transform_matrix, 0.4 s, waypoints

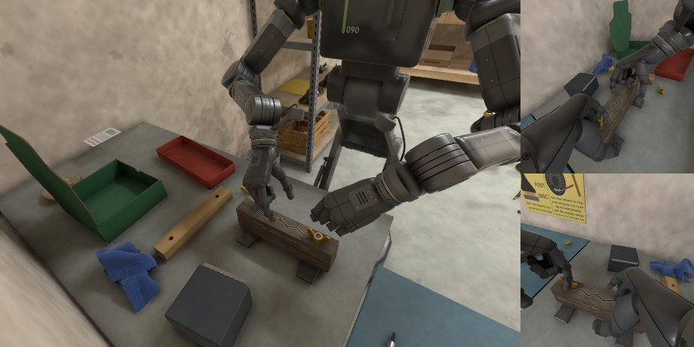R 539 4 912, 0 49 -87, 100 0 0, 42, tips 15 7 124, 15 86 126, 6 43 74, -10 41 66, -21 39 59. L 516 112 928, -25 -35 -90, -81 59 0, 34, tips 15 -13 125, 15 -80 126, 6 -44 74, -10 -40 65, -21 -39 59. Base. Camera 876 224 1354, -59 -48 -65, -57 82 -8
right matrix: 0.002 1.000 0.001 0.539 0.872 -0.002 0.490 0.004 0.490 -0.001 -0.872 0.912; gripper: 0.042; thumb: 0.015 0.007 0.124; index: 0.015 0.086 0.126; middle: 0.006 0.043 0.074; ring: -0.010 0.041 0.066; little: -0.021 0.039 0.059
left matrix: -0.535 -0.806 -0.252 0.516 -0.728 0.592 -0.346 0.112 0.429 -0.002 -0.903 0.928; gripper: 0.034; thumb: 0.015 -0.013 0.125; index: 0.015 -0.080 0.126; middle: 0.006 -0.044 0.074; ring: -0.010 -0.040 0.065; little: -0.021 -0.039 0.059
base: 0.000 0.000 0.000

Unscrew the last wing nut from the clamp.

right matrix: -0.012 1.000 -0.005 0.559 0.867 0.012 0.499 0.022 0.499 0.002 -0.867 0.911; thumb: 0.015 0.008 0.124; index: 0.015 0.087 0.126; middle: 0.006 0.044 0.074
left matrix: -0.541 -0.801 -0.257 0.514 -0.723 0.599 -0.343 0.117 0.429 0.001 -0.903 0.929; little: -0.021 -0.040 0.058
